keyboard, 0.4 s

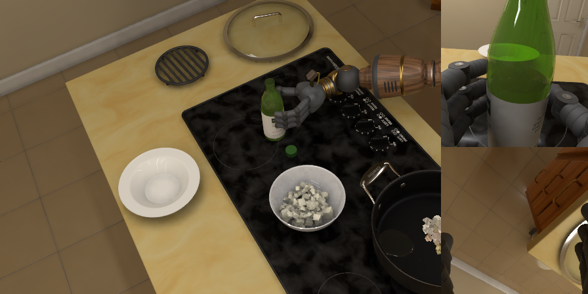R 259 1130 1703, 0 100 0, -33 0 -94, 126, tips 0 -75 145, 23 74 147, 0 74 147, -23 74 147. L -25 1226 1059, -92 0 -40, -40 0 92, 55, tips 0 40 145, 23 -33 147, 0 -33 147, -23 -33 147. Camera 2244, -11 79 61, 99 14 0

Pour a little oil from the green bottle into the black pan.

L> d4 w1 z17 thumb 0 11 0 index 0 -13 0 middle 0 -13 0 ring 0 -13 0
